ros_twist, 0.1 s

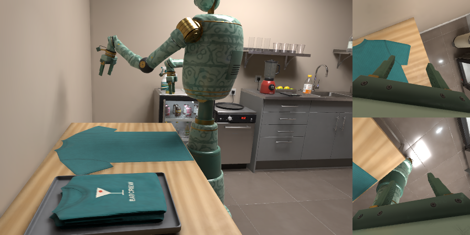R 361 -142 238, -10 -7 -99, 33 -95 3, 78. L 590 309 371, 31 6 -95, 17 -99 0, 78. Base. Camera -726 1500 523, 52 -82 -24, -84 -54 5

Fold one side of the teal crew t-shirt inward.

right_twist: {linear: {x: -0.102, y: 0.160, z: 0.014}, angular: {x: -0.04, y: 0.11, z: 0.29}}
right_gripper: {position: 0.076}
left_twist: {linear: {x: 0.020, y: 0.027, z: -0.058}, angular: {x: 0.02, y: -0.04, z: 0.41}}
left_gripper: {position: 0.076}
cmd_vel: {linear: {x: 0.000, y: 0.000}, angular: {z: 0.00}}
